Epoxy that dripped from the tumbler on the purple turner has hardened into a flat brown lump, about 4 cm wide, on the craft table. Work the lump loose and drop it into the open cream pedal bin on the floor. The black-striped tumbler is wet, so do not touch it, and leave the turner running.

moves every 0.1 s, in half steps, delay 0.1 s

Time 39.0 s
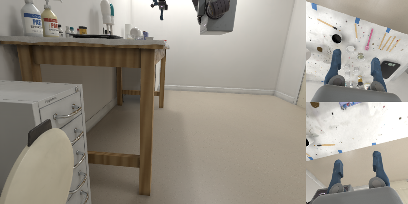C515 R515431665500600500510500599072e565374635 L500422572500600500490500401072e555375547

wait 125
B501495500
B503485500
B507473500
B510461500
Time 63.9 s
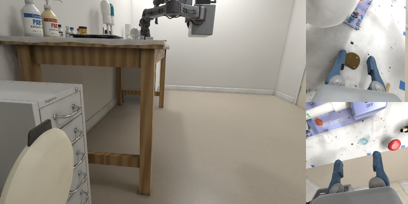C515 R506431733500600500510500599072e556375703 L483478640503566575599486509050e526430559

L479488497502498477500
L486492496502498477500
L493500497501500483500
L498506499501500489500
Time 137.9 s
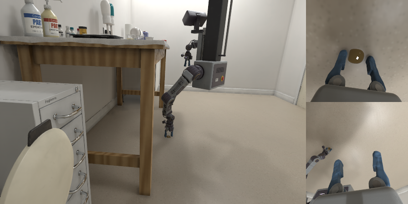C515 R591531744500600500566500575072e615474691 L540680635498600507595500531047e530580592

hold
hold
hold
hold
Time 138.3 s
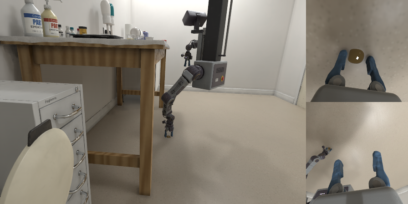C515 R591531744500600500566500575072e615474691 L540680635498600507595500531047e530580592

L499510502500500500490
L499510502500500500490
L499510502500500500490
hold
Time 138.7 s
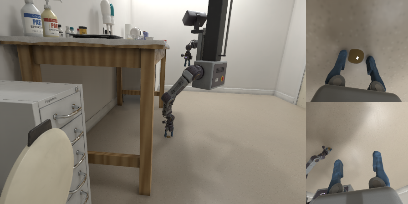C515 R591531744500600500566500575072e615474691 L540680635498600506595500531047e530580593

hold
L504510502502500501487
hold
hold
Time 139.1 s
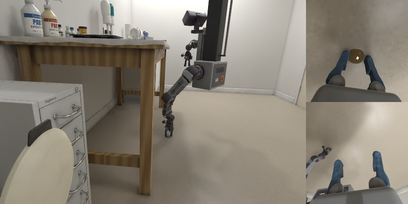C515 R591531744500600500566500575072e615474691 L540680635498600507595500531035e530580593

hold
L502510501500500500495
L502510501500500500495
hold
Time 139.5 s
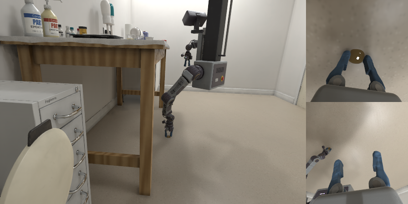C515 R591531744500600500566500575072e615474691 L540680634498600507595500531032e530580592

hold
hold
hold
hold
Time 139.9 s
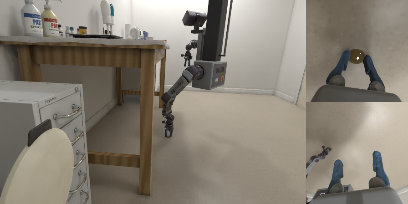C515 R591531744500600500566500575072e615474691 L540680634498600507595500531032e530580592

hold
hold
hold
hold
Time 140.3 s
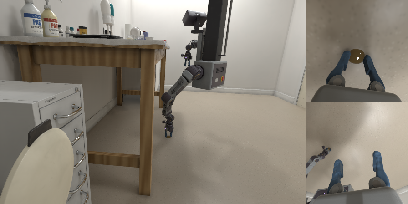C515 R591531744500600500566500575072e615474691 L540680634498600507595500531032e530580592

hold
hold
hold
hold
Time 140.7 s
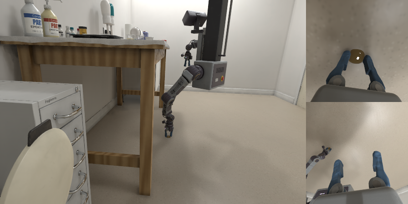C515 R591531744500600500566500575072e615474691 L540680634498600507595500531032e530580592

hold
hold
L502508501
L502506501
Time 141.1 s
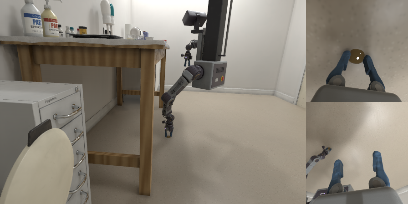C515 R591531744500600500566500575072e615474691 L540680634498600507595500531032e530580592

L502504501
L502500501e505504494
L502498501
hold
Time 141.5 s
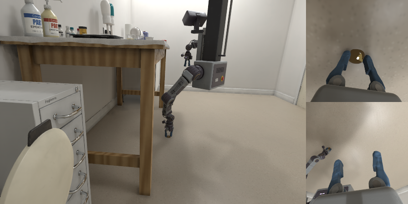C515 R591531744500600500566500575072e615474691 L540680635498600507595500531032e530580592

L500496500
hold
hold
hold
